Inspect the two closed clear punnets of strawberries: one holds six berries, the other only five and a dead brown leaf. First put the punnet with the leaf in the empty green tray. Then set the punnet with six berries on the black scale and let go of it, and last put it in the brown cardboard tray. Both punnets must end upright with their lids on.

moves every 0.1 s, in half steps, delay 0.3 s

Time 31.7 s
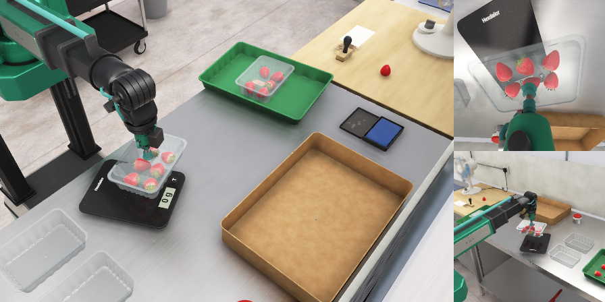C547 R453678412500600500534500594000e438632430

R475542493
R489534496
R496522499
R500510500
hold
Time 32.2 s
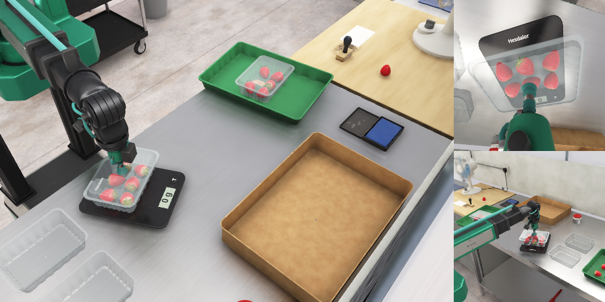C547 R440687408500600500524500597000e424640428

hold
hold
hold
hold
R500502500500500500530
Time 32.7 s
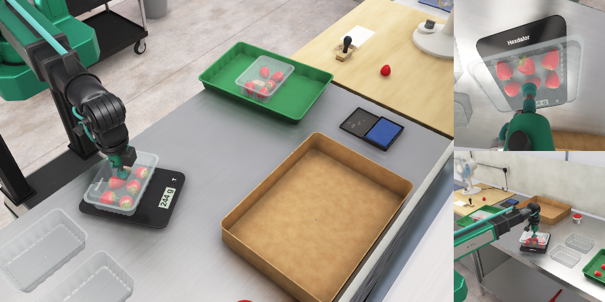C547 R439689408500600500525500597000e424642427

hold
hold
hold
hold
hold
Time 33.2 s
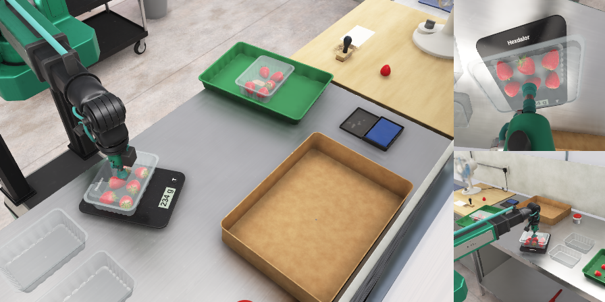C547 R439689408500600500525500597000e424642427

R500496500
R500480500
R500464500
R500456500
R500464500
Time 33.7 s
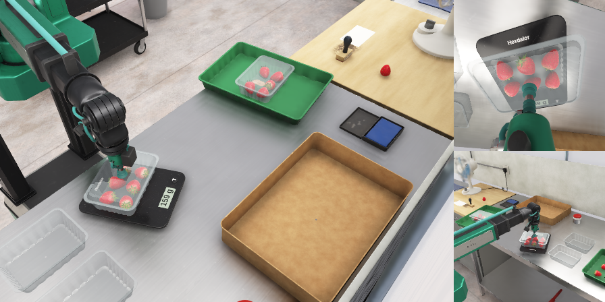C547 R439689408500600500525500597040e424642428

R500478500
R500492500
hold
hold
R500514500500500500460
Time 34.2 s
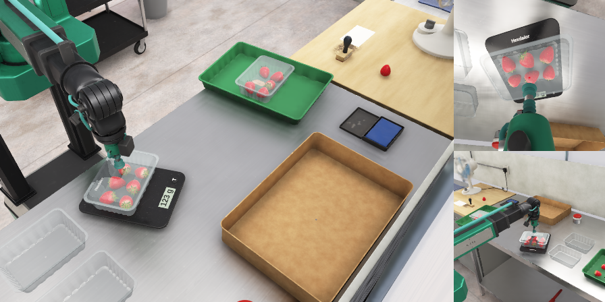C547 R439680408500600500525500597040e424635427

R500530500
R500538500
R500534500
R500526500
R500518500
R500510500
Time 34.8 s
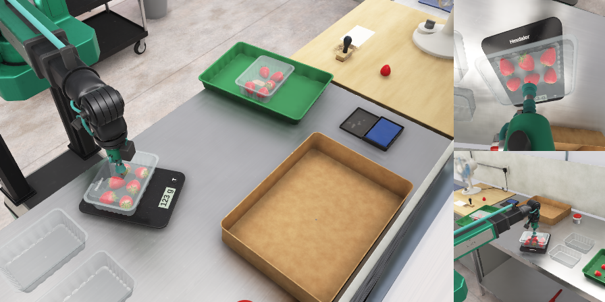C547 R440685408500600500525500597040e424639427

hold
hold
hold
hold
hold
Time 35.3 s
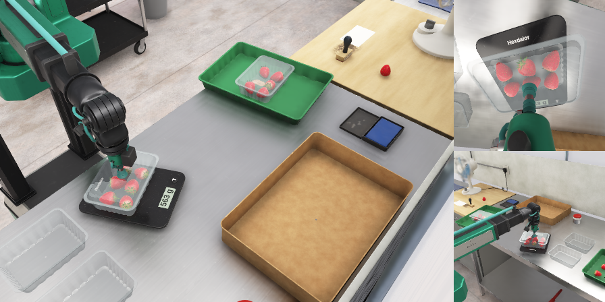C547 R439689408500600500525500597000e424642428

hold
R500486498
R504466499
R515440497
R527424497
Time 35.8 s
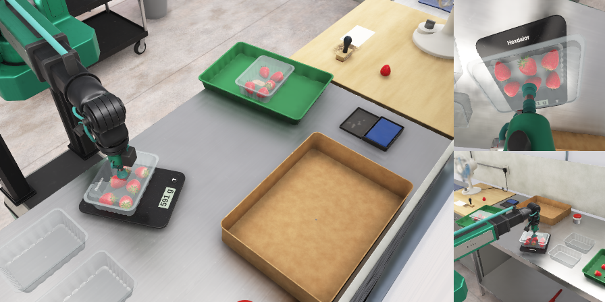C547 R439689408500600500525500597000e424642428

R557426490500502500500
R582444485500506500500
R603466483500510500500
R612486480500512500500
R614496481500512500500
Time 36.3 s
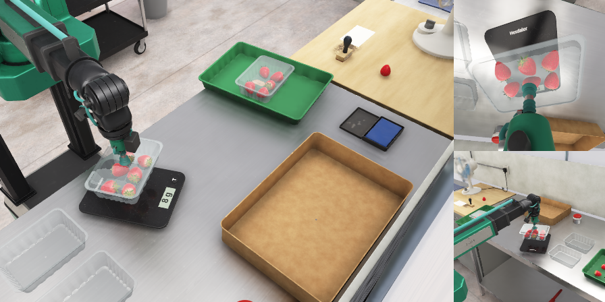C547 R445675407500600500525500597000e429631426

R614500481500514500500
R611500482500514498500
R611500482500512498500
R614500481500512500500
R614500481500512500500
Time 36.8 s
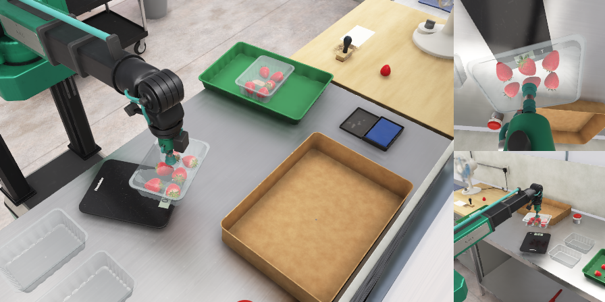C547 R470671403499600500533500594000e455626420

R612498480500512500500
R610498480500512500500
R612498480500514500500
R611500482500514498500
R611500482500512498500
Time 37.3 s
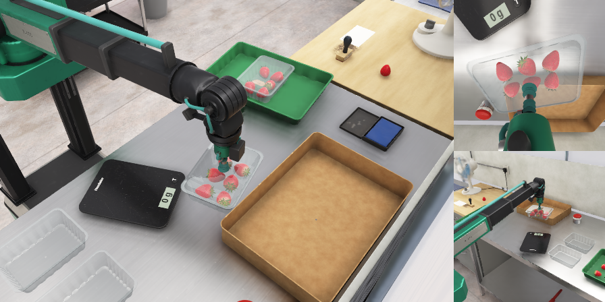C547 R502671398500600500545500589000e483626413

R611500482500512500500
R614506481500512500500
R607516482500512500500
R593536483500514500500
R570554487500514500500
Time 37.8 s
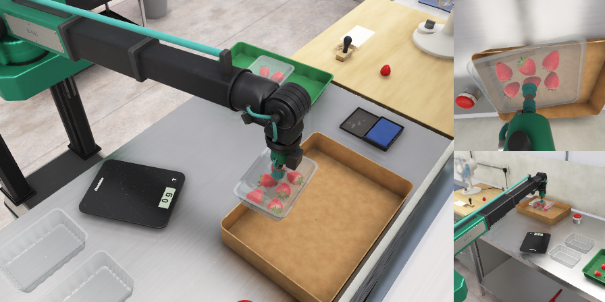C547 R527671394500600500554500584000e510626408

R546566492500510498500
R525568497498508498500
R508558500
R500546500500502500500
R498532500
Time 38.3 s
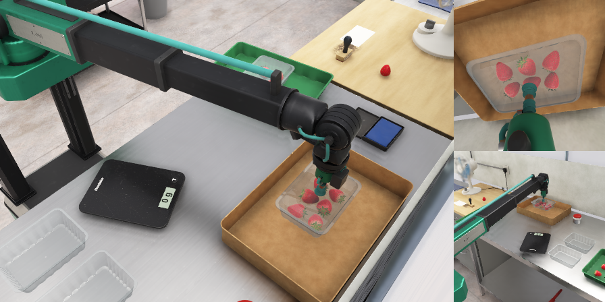C547 R552681389500600500564500577000e531635403

R500522500
R500510500
hold
hold
hold
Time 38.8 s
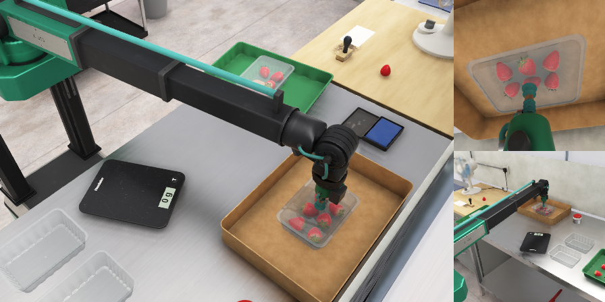C547 R553693389500600500565500576000e532645403

hold
R500502500500500500530
hold
hold
hold
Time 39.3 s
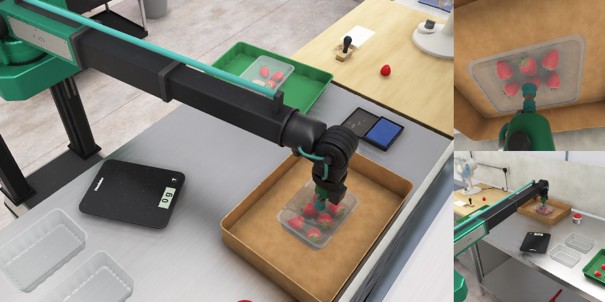C547 R553693389500600500565500576000e532645403

hold
hold
R500492500
R500476500
R500452500
R500426500
